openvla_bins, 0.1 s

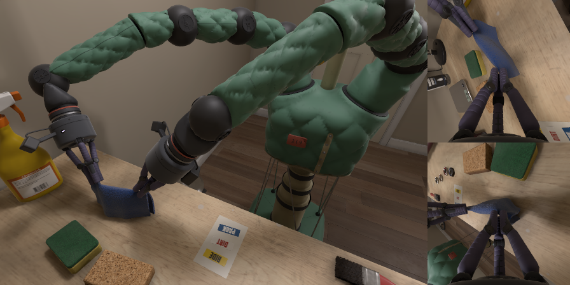R -276 84 527, 40 91 5, -91 41 -6, 6. L -161 104 501, -64 60 48, 45 -21 87, 5. Camera 1352, 1 -81 -59

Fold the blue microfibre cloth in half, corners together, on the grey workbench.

130 127 133 122 115 128 18 129 127 133 119 137 135 0
